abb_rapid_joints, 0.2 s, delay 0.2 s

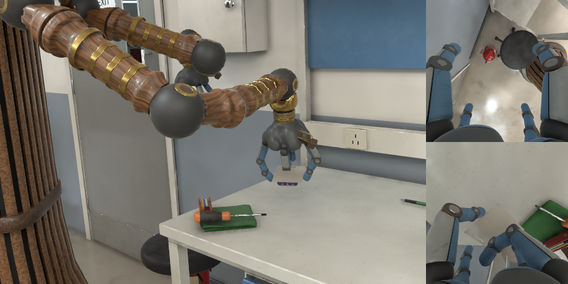R joints 35 57 -88 93 61 -79 -108, 698 -26 117, 8 24 -97, -96 26 -1, 80, tips 0 -49 178, -26 0 113, -1 52 181, -110 0 179. L joints -22 69 95 128 -70 -99 13, 415 526 228, 0 0 -100, 47 -88 0, 195, tips 0 110 179, 110 0 179, 0 -110 179, -110 0 179. Torso joints 449. Camera 490 -1359 531, 0 98 -22, 100 -1 -6
T_ROB_R: MoveAbsJ [34.5,57.5,-87.6,93.2,61.2,-79.4,-108.3], vmax, fine, tool0;
T_ROB_R: g_MoveTo 80.5;
T_ROB_R: Set_thumb [0.0,-48.5,178.5];
T_ROB_R: Set_index [-25.7,0.1,113.1];
T_ROB_R: Set_middle [-0.7,51.5,181.0];
T_ROB_R: Set_ring [-109.7,-0.1,178.9];
T_ROB_L: MoveAbsJ [-22.3,68.9,95.3,128.3,-70.0,-99.2,12.7], vmax, fine, tool0;
T_ROB_L: g_MoveTo 195.4;
T_ROB_L: Set_thumb [0.0,109.7,178.8];
T_ROB_L: Set_index [109.8,0.0,178.8];
T_ROB_L: Set_middle [0.0,-109.8,178.8];
T_ROB_L: Set_ring [-109.8,0.0,178.8];
Set_torso [449.1];

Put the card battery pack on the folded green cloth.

T_ROB_R: MoveAbsJ [42.8,55.4,-94.7,106.3,61.8,-81.5,-114.9], vmax, fine, tool0;
T_ROB_R: g_MoveTo 65.4;
T_ROB_R: Set_thumb [0.0,-45.4,177.8];
T_ROB_R: Set_index [-25.8,0.2,114.0];
T_ROB_R: Set_middle [-0.2,47.5,180.5];
T_ROB_R: Set_ring [-108.9,-0.1,179.0];
T_ROB_L: MoveAbsJ [-22.4,68.9,95.3,128.3,-69.9,-99.1,12.7], vmax, fine, tool0;
